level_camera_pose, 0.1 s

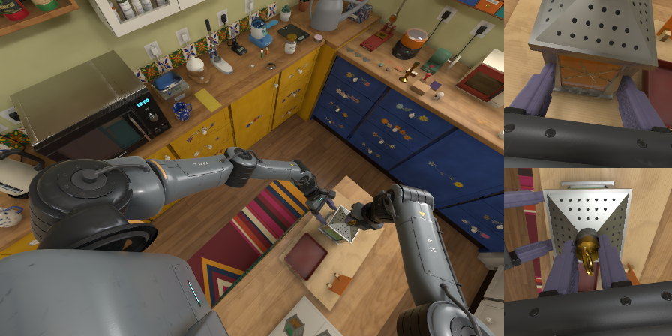R 393 755 127, 0 100 0, 86 0 -51, 27. L 341 854 172, 60 60 -52, -66 0 -75, 74. Base. Camera 957, 0 90 43, 100 0 0
R598689282500600500586500449027 L585714293560560448434500425074 B500500500

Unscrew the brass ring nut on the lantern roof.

R598688282500600500600500493000
